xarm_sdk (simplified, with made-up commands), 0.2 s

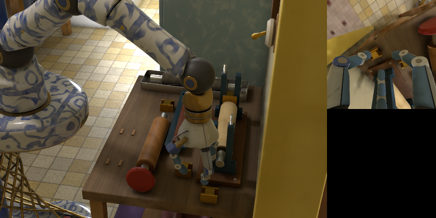R 603 -192 86, 4 0 -100, -52 85 -3, 51, tips 0 -34 147, 29 17 147, -29 16 146. Base. Camera 726 -1081 840, -19 82 -55, 97 22 0
arm.set_servo_cartesian([603.2, -192.3, 86.1, -178.5, 2.1, -148.5])
arm.set_gripper_position(306)
arm.move_thumb(0.0, -33.9, 146.9)
arm.move_index(29.1, 17.1, 146.8)
arm.move_middle(-28.8, 16.5, 146.3)
base.move(0.0, 0.0, 0.0)

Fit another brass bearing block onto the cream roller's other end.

arm.set_servo_cartesian([603.4, -192.4, 57.8, -178.2, 2.2, -148.5])
arm.set_gripper_position(304)
arm.move_thumb(0.0, -33.7, 146.9)
arm.move_index(28.3, 16.5, 146.9)
arm.move_middle(-28.9, 16.5, 146.2)
